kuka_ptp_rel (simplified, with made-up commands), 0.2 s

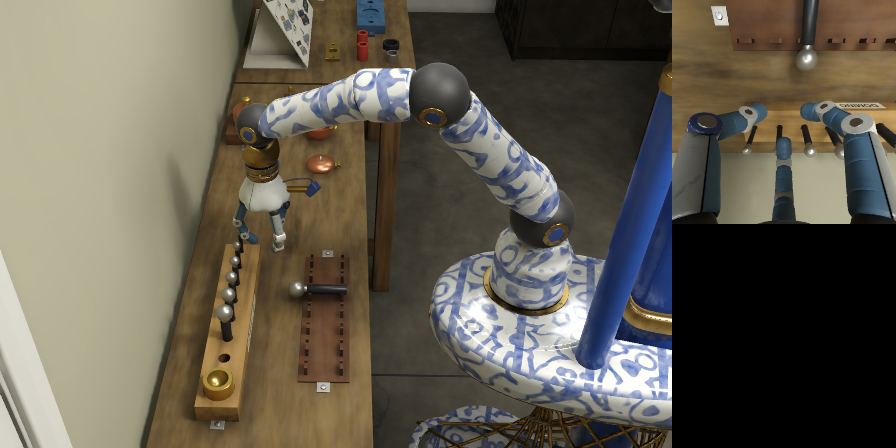R joints -30 34 -33 89 20 64 -81, 550 62 127, -3 -1 -100, 27 96 -1, 41, tips 0 -28 146, 25 14 147, -25 14 146. Torso joints 535. Base. Camera 149 1090 1060, 19 -75 -63, -97 -26 1

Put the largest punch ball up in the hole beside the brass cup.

PTP_REL {A1 -1.53, A2 1.45, A3 1.06, A4 2.70, A5 -0.76, A6 0.99, A7 1.87}
GRIP(40.5)
